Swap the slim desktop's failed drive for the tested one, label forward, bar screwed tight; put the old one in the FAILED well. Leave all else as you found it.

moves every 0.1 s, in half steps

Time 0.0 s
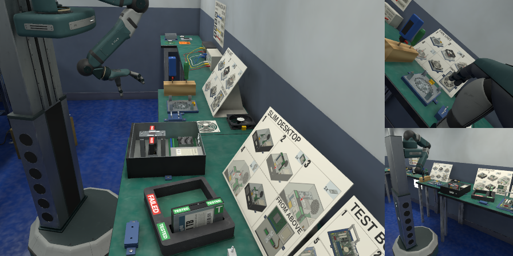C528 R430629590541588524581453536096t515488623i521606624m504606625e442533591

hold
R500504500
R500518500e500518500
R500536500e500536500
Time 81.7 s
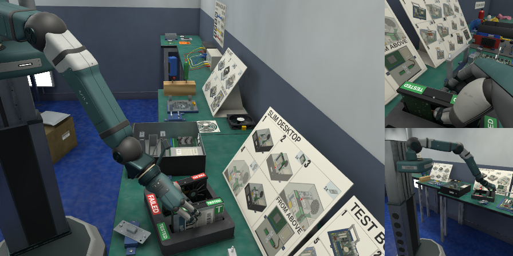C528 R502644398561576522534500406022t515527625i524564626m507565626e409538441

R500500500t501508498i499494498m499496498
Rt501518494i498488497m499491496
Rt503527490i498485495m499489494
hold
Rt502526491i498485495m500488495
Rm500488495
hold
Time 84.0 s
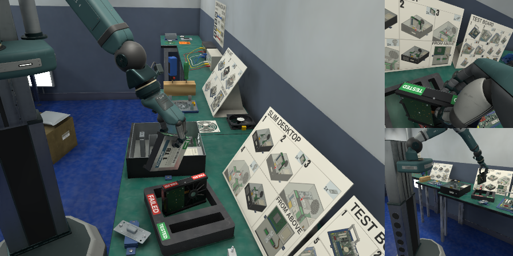C528 R486602424496598519580515442019t514529624i524562625m507563625e402490454

R461486580490436543500
R461488580493436540500
R461494580495436539500
R460496578497434538500
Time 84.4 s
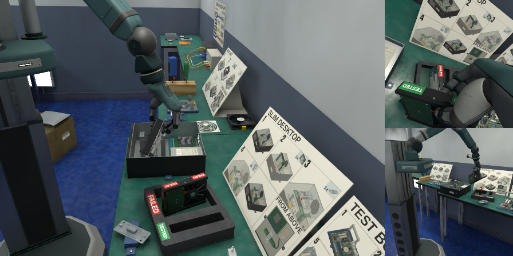C528 R477600439464593504591536480019t515529624i524562625m507563625e402486460

R460498576498432536500
R460500576500432535500
R460502576502432535500
R458502577503432532500
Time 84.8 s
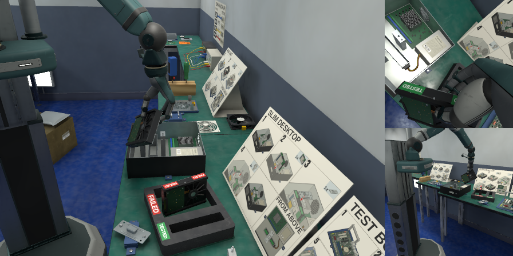C528 R468600454446582482580557522019t514529624i524562625m507563625e405487467

R457504575505432532500
R455506576508432533500
R457506573510432533500t505526490
R457506573511432532500
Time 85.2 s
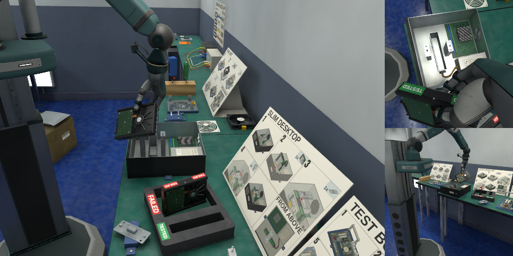C528 R460601468444572460547568556019t515529624i524562625m507563625e408489475

R454508572513432531500
R452510572515432531500
R454508570515434531500
R454508570518434532500
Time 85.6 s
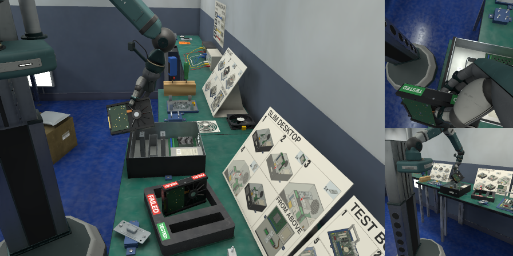C528 R451603481453566442501566575019t515529624i524562626m507563625e410493485

R454510570518434532500
R453510568520436534500
R455512567520438534500
R455512565521440536500
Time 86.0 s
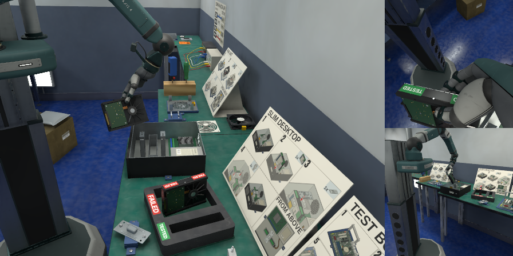C528 R442605495467566433452550572019t515529624i524562626m507563625e411498496

R455512565521440537500
R455512565523440537500
R454512564524442539500t506526491
R457512560522448539500
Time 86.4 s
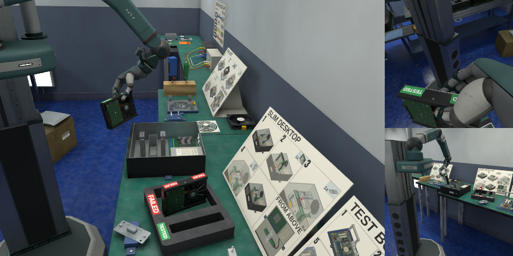C528 R434608507477570432420525554019t515529624i524562626m507563625e411504509

R462512555519454536500
R471508542517466528500
R481504527512476519500
R489502512
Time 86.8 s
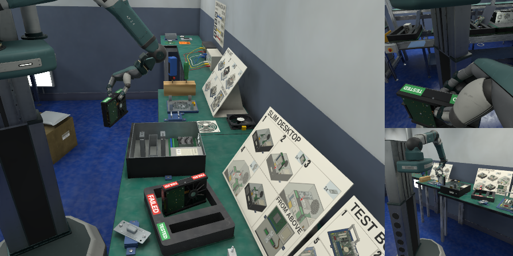C528 R428610516480573435405501530019t516528624i524562626m507563625e410511517

R497500503501496504500
R500498500
hold
hold
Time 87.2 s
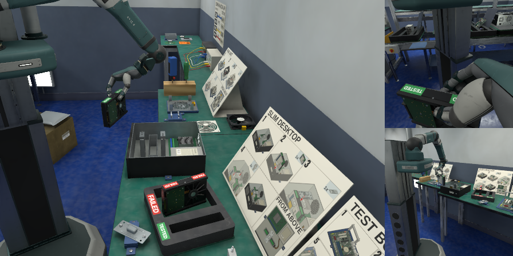C528 R428611516479573435405500530019t516528624i524562626m507563625e410511518

hold
hold
R499498498
hold
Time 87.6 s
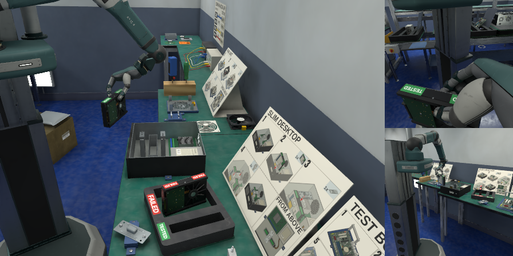C528 R428611516479573435405500530019t516528624i524562626m507563625e410511518

hold
hold
B501500501
B509500507
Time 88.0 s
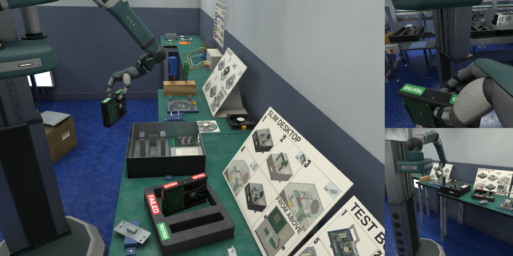C528 R428611516479573435405500530019t516528624i524562626m507563625e410511518

B524500518
B540501530
R503498495 B551502539
R502498500 B556502543
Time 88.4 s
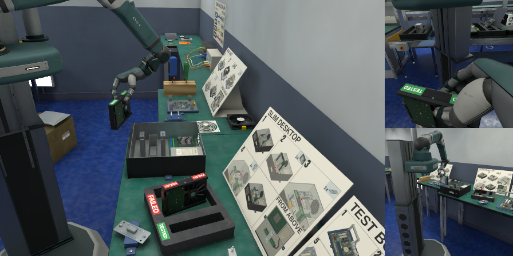C528 R436611511485573434402500521019t516528624i524562626m507563625e416511513

B555502541
B546502534
B532501524
B515500511
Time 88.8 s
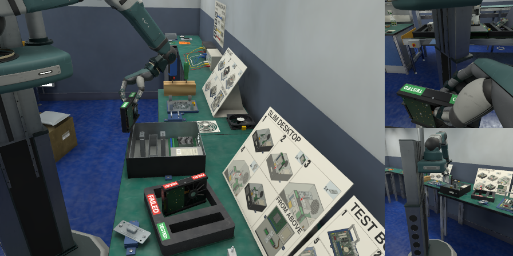C528 R444611507491573433401500513019t516528624i524562626m507563625e425511506

R496496502 B512500508
B521501516
B538501529
R505500494 B551502538
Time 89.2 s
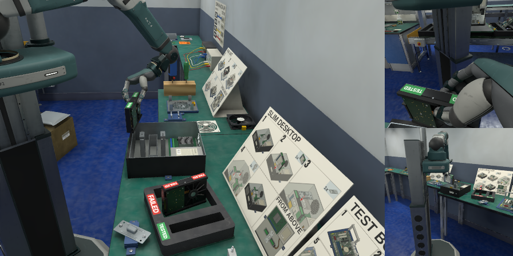C528 R449610506495573432400500507019t516528624i524562626m507563625e430511504

Rt504527490 B558502543
B559503545
B555502542
B546502535
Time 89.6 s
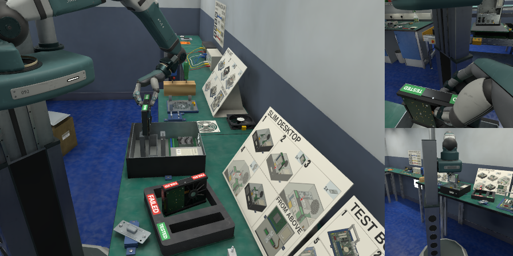C528 R461611502503573432400500495019t516528624i524562626m507563625e442511498

B531501523
B515501511
hold
hold
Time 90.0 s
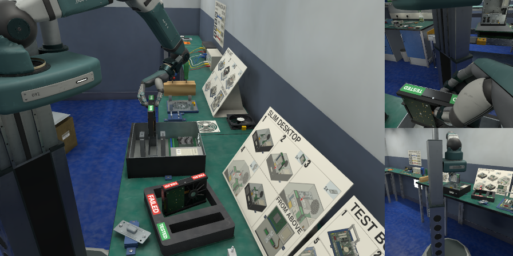C528 R464611501505573432400500492019t516528624i524562626m507563625e447511496

hold
hold
R500514504498500500500
R497532508496500500500
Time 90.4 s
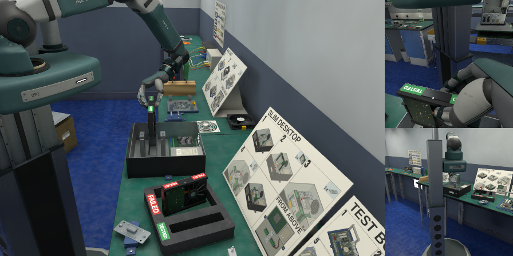C528 R464613501505573432400500492019t516528624i524562626m507563625e447512496

R497546508
R500552504
R500554500
R498552500
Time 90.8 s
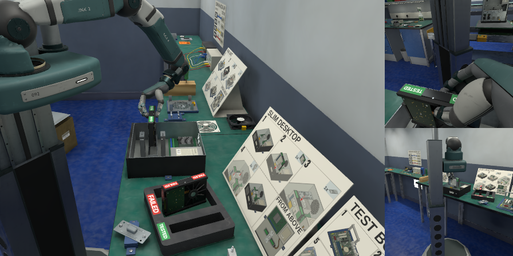C528 R464624502505572431400500492019t516528624i524562626m507563625e448523498

R498540500
R498528500
R500512500
hold
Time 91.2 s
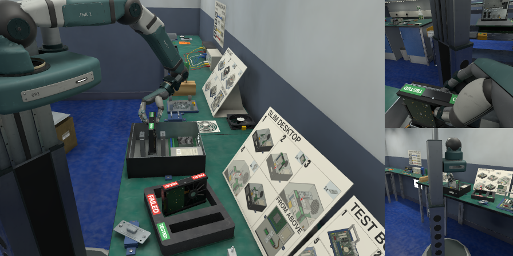C528 R464629502506572431400500492019t516528624i524562626m507563625e448529498

R500498500
hold
hold
R498502500
R498508500
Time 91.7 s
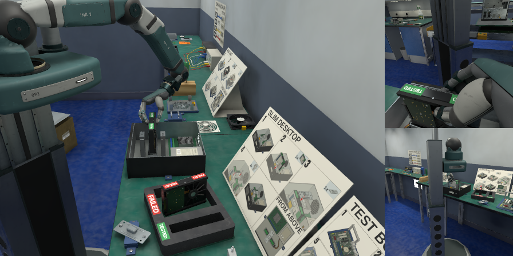C528 R464630502506572431400500492019t516528624i524562626m507563625e448529498

R498514500
R500514502
R500512500
R498510500
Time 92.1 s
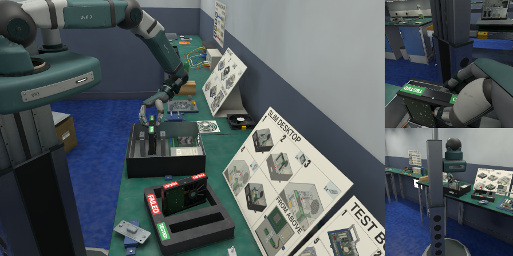C528 R464633502505572431400500492019t516528624i524562626m507563625e448532499

hold
hold
R500498500
hold
R500500500
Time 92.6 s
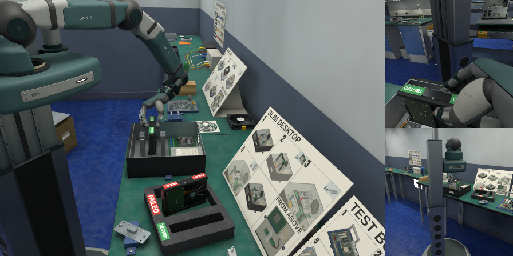C528 R464634502506572431400500492019t516528624i524562626m507563625e448533499

R498510500
R496520502t503527490m499489496
R496522502
R498516502
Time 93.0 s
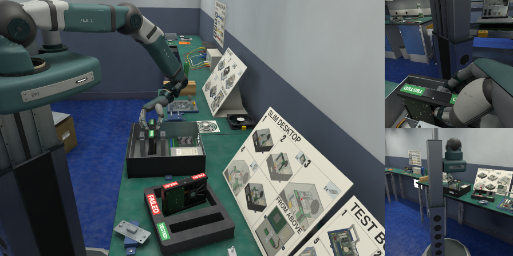C528 R464637502506572431400500492019t515528624i524562626m507563625e448537499

R498510500
hold
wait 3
Rt503524492i498487496m499490496
R498496504500498500500t503520494i498489497m499492497
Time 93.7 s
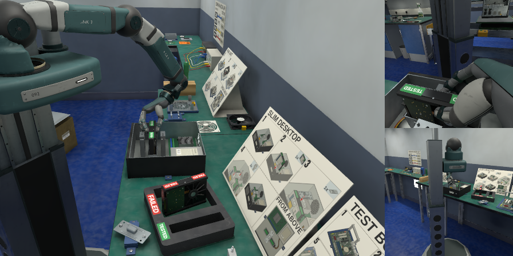C528 R464639502506572431400500492019t515528624i524562626m506563625e448538499

R497496514500496500500t502518495i498490497m500493498
R496496524500494500500t502516496i499491497m500494498
R495500528500494500500t502514496i499492497m500495498
R497502530500494500500t500513496
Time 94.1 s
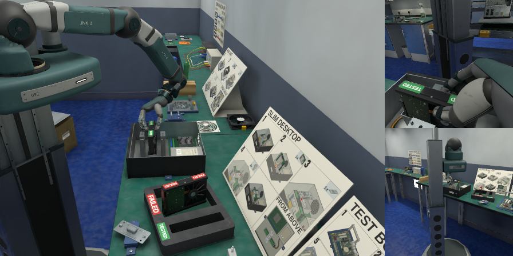C528 R463638505507572431401500489020t517528624i524563626m507563626e446540500

R498510522500496500500m500496498
R499520510t497512497
R502526502t496511497i499492498
R502528500t495511497
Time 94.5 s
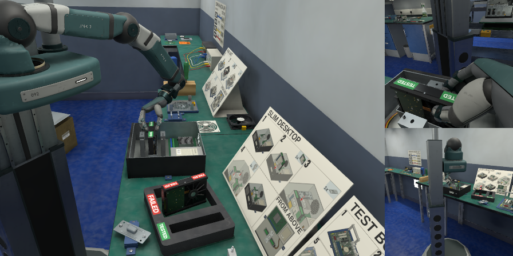C528 R463641508509572431401499487020t519528624i524563626m507563625e445545500

R500528502t495511497
R500522504
R500512502
Rt496511497m499497499
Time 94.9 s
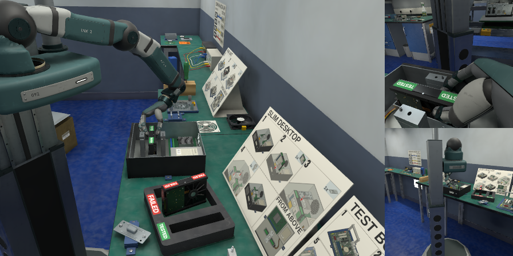C528 R463645507508572431401499487020t517528624i525563626m507563625e444550500

Ri498493498
hold
R500506502t497508498i499495499m500498499
Rt499503500i500498500m500499500
R500504502t500499500i501501500m500501500
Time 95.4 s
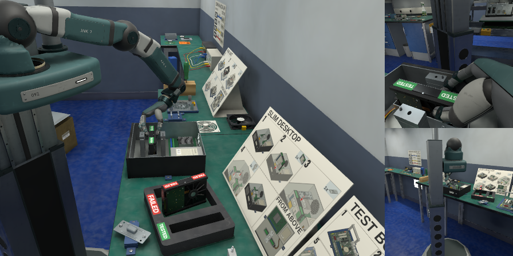C528 R463646508508572431401499487021t517527624i524564626m507563625e444550500

Rt500497500i500503500m500503500
R500496500t500495500i500505500m500505500
R500472504t499494499i499508499m500507500
R499446508500500496500t498497500i499506499m500505500
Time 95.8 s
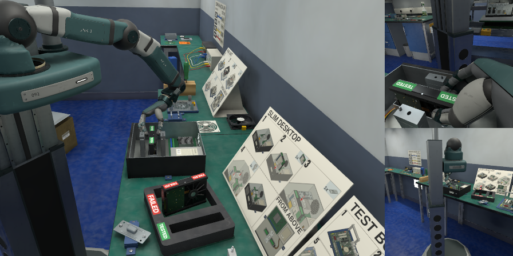C528 R463644508509572431401500487031t517522625i524568626m507568625e444548500

R505422507504508484500t498500500i500503499
R514414501505518470500
R523428492508530459500i500499500
R528450483511538451500
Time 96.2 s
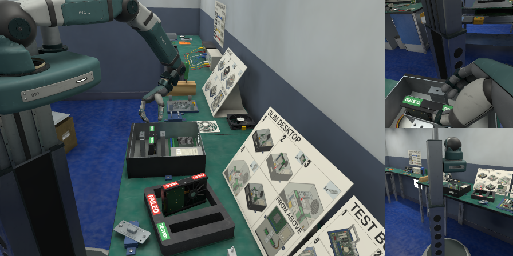C528 R465629509515572433402519498034t515522625i524571625m507571625e446524500

R530464479513544449500
R532468479513548451500
R535470477515550453500
R535474477517552455500
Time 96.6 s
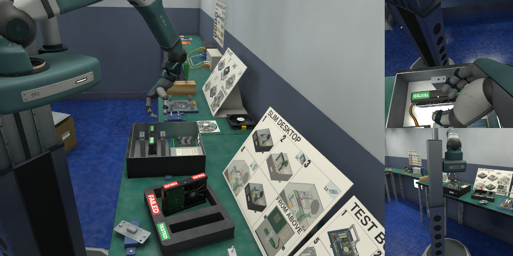C528 R472622505518572434419550532033t515522625i524571625m507571625e447504492

R535478477516552457500
R535482477518554460500
R536486478520554462500
R537488476522554462500
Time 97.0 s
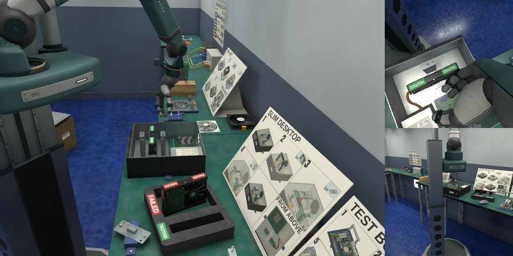C528 R479618500515576436455563563033t515522625i524571625m507571625e447490483

R537490476522556464500
R537492476524556466500
R539494476526556466500
R539494474527554469500
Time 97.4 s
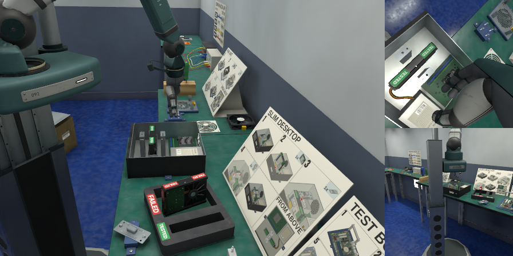C528 R486617496510582444500556583033t515522625i524571625m507571625e446482475

R537496474529554469500
R537498472531554469500
R539498472533554469500
R539498472535552471500
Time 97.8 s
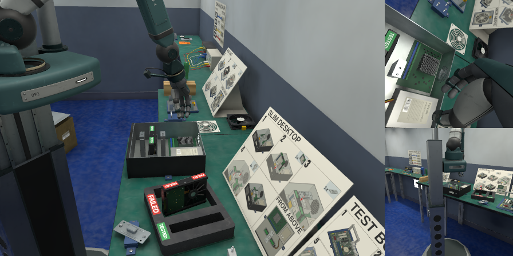C528 R493617492509590458538536585033t515522625i524571625m507571625e447479468

R537498472535548473500
R533500473535544475500
R524500478528532481500
R516500484520522486500
